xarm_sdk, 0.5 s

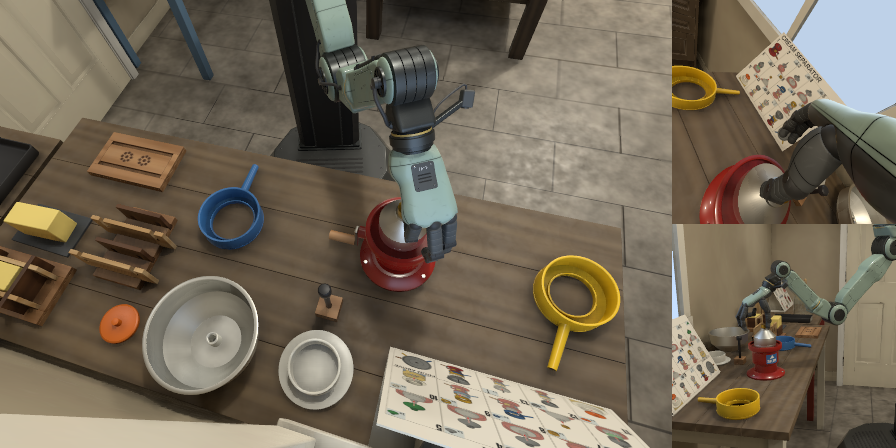R 712 243 227, 0 0 -100, 97 23 0, 80, tips 23 2 148, 31 101 150, 8 101 150, -13 48 79. Base. Camera 1028 130 847, -46 -6 -88, -2 100 -6
arm.set_servo_cartesian([712.1, 242.5, 227.4, -179.7, 0.0, 103.5])
arm.set_gripper_position(587)
arm.move_thumb(22.8, 2.1, 148.2)
arm.move_index(31.0, 100.8, 150.0)
arm.move_middle(8.2, 100.6, 149.8)
arm.move_ring(-13.3, 48.1, 79.2)
base.move(0.0, 0.0, 0.0)

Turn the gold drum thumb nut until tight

arm.set_servo_cartesian([730.6, 215.5, 227.7, -180.0, -0.2, 103.3])
arm.set_gripper_position(490)
arm.move_thumb(20.3, 15.7, 148.7)
arm.move_index(31.0, 101.0, 150.0)
arm.move_middle(8.2, 100.3, 149.8)
arm.move_ring(-13.3, 48.1, 79.4)
base.move(0.1, 0.0, 0.0)
